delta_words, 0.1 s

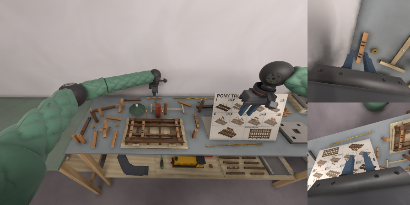R 433 432 384, 0 100 0, -100 0 2, 28. L 4 647 795, -1 97 25, 4 25 -97, 28. Base. Head 1 43. Camera 1594, 0 69 73, 100 0 0

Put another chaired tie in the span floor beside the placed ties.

R right 0 L left 1 down 11 near 1 tipaway 0 E499500
